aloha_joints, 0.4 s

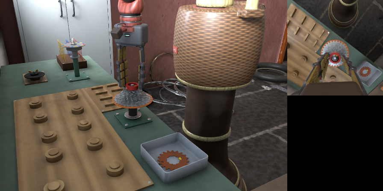R joints -39 27 40 88 0 26 164, 452 346 135, 0 0 -100, -82 57 0, 49. Torso joints 393. Camera 554 1088 421, -17 -90 -41, -98 18 0
[-0.686, 0.467, 0.695, 1.529, 0.000, 0.449, 2.866, 0.37, 0.393]

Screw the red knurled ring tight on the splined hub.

[-0.687, 0.468, 0.694, 1.528, -0.003, 0.452, 2.655, 0.41, 0.393]
